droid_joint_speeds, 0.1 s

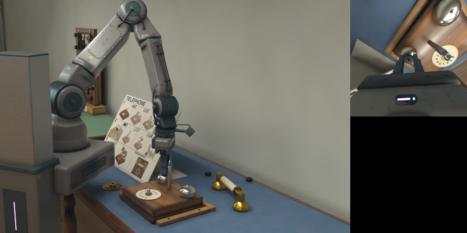R joints 29 39 -45 137 67 29 132, 185 -313 91, 0 0 -100, -99 -15 0, 24. Torso joints 565. Base. Camera -1119 -805 606, 92 32 -23, 34 -94 2

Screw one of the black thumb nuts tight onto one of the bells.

[0.00, 0.01, 0.00, -0.01, 0.00, 0.01, 0.01, 0.66, 0.000, 0.000, 0.000, 0.00]
